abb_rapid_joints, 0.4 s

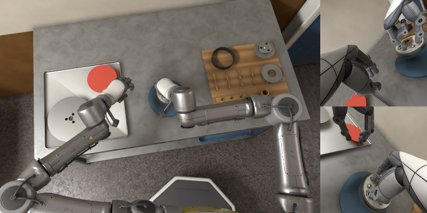R joints 93 20 -74 105 59 -74 71, 564 208 101, 0 0 -100, 79 61 0, 13, tips 15 30 134, 16 71 135, 7 47 73, -11 44 66. L joints 37 105 -47 133 55 -20 46, 571 359 114, 30 -16 -94, -84 43 -34, 22, tips 15 -32 134, 25 -70 136, 6 -69 136, -11 -70 131. Torso joints 545. Base. Camera 198 177 1138, 29 4 -95, 7 -100 -2
T_ROB_R: MoveAbsJ [92.8,20.4,-73.8,105.0,58.5,-73.6,70.5], vmax, fine, tool0;
T_ROB_R: g_MoveTo 12.7;
T_ROB_R: Set_thumb [15.2,30.1,134.0];
T_ROB_R: Set_index [16.4,70.6,135.2];
T_ROB_R: Set_middle [7.4,47.4,72.6];
T_ROB_R: Set_ring [-10.6,44.3,66.2];
T_ROB_L: MoveAbsJ [36.9,104.7,-47.3,132.6,54.8,-19.9,45.7], vmax, fine, tool0;
T_ROB_L: g_MoveTo 21.7;
T_ROB_L: Set_thumb [15.4,-31.6,134.3];
T_ROB_L: Set_index [24.7,-69.6,135.6];
T_ROB_L: Set_middle [6.4,-69.3,135.7];
T_ROB_L: Set_ring [-11.2,-70.4,131.3];
Set_torso [544.9];
Set_base [0.0,0.0,0.0];

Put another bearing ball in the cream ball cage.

T_ROB_R: MoveAbsJ [93.0,25.1,-71.7,109.2,60.6,-75.4,70.3], vmax, fine, tool0;
T_ROB_R: g_MoveTo 15.9;
T_ROB_R: Set_thumb [15.1,28.8,134.0];
T_ROB_R: Set_index [16.4,73.6,135.2];
T_ROB_R: Set_middle [7.2,46.2,77.8];
T_ROB_R: Set_ring [-10.6,43.0,70.9];
T_ROB_L: MoveAbsJ [36.9,104.7,-47.2,132.7,54.8,-20.1,45.7], vmax, fine, tool0;
T_ROB_L: Set_thumb [15.0,-31.4,134.3];
T_ROB_L: Set_index [24.8,-69.0,135.7];
T_ROB_L: Set_middle [6.4,-69.5,135.7];
T_ROB_L: Set_ring [-11.3,-70.5,131.3];
Set_base [0.0,-0.1,0.0];
